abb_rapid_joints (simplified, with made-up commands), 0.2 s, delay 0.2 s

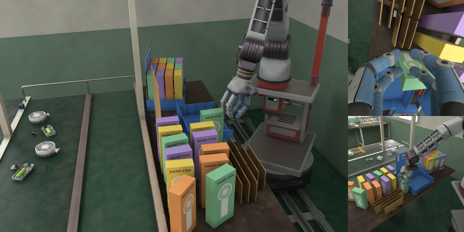R joints -5 27 105 -18 38 51, 876 -3 207, 21 -18 -96, 81 -52 27, 13, tips 18 -15 147, 18 14 146, -18 14 146, -18 -14 146. Torso joints 381. Base. Camera 1988 414 834, -75 -46 -47, -50 86 -4
MoveAbsJ [-4.5,26.7,105.4,-18.4,37.9,51.1], v10, fine, tool0;
g_MoveTo 12.9;
Set_thumb [18.4,-14.5,146.8];
Set_index [18.4,14.3,146.3];
Set_middle [-18.4,14.0,146.3];
Set_ring [-18.4,-14.0,146.3];
Set_torso [380.6];
Set_base [0.0,0.0,0.0];

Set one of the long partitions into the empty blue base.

MoveAbsJ [-6.5,33.0,104.4,-24.1,35.4,73.9], v200, fine, tool0;
Set_thumb [18.4,-14.8,146.9];
Set_index [18.4,14.2,146.4];
Set_middle [-18.4,14.3,146.5];
Set_ring [-18.4,-14.4,146.4];
